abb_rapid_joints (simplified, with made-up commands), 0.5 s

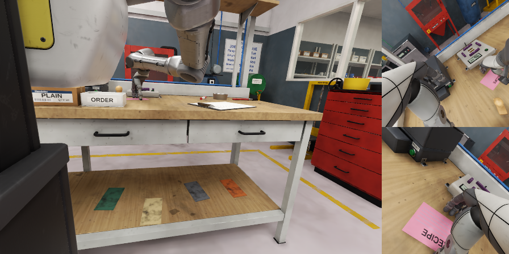R joints 63 31 -51 72 46 -64 32, 833 -122 865, 1 0 -100, 95 30 1, 84, tips 10 1 134, 25 101 135, 6 101 135, -11 102 131. L joints 106 48 -77 81 -100 78 -122, 696 58 1134, 0 0 -100, -100 0 0, 104, tips 9 10 133, 25 -112 135, 6 -113 135, -11 -113 131. Torso joints 655. Camera -224 -185 967, 94 -23 -25, -22 -97 6
T_ROB_R: MoveAbsJ [62.8,30.5,-50.8,72.5,46.0,-63.8,32.3], v10, fine, tool0;
T_ROB_R: g_MoveTo 84.3;
T_ROB_R: Set_thumb [10.4,0.6,134.1];
T_ROB_R: Set_index [24.8,101.2,135.4];
T_ROB_R: Set_middle [6.4,101.0,135.2];
T_ROB_R: Set_ring [-11.3,102.0,131.3];
T_ROB_L: MoveAbsJ [105.9,48.0,-77.3,80.9,-99.9,77.6,-122.4], v10, fine, tool0;
T_ROB_L: g_MoveTo 103.7;
T_ROB_L: Set_thumb [8.8,9.9,133.1];
T_ROB_L: Set_index [24.9,-112.5,134.8];
T_ROB_L: Set_middle [6.5,-112.5,135.3];
T_ROB_L: Set_ring [-11.4,-113.2,131.3];
Set_torso [654.7];

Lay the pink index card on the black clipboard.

T_ROB_R: MoveAbsJ [62.4,30.3,-51.1,72.2,45.8,-63.3,32.3], v10, fine, tool0;
T_ROB_R: Set_thumb [10.8,0.4,134.1];
T_ROB_R: Set_index [24.8,100.9,135.2];
T_ROB_R: Set_middle [6.5,100.9,135.3];
T_ROB_R: Set_ring [-11.4,101.5,131.3];
T_ROB_L: MoveAbsJ [105.8,47.9,-77.3,80.6,-99.9,77.5,-122.6], v10, fine, tool0;
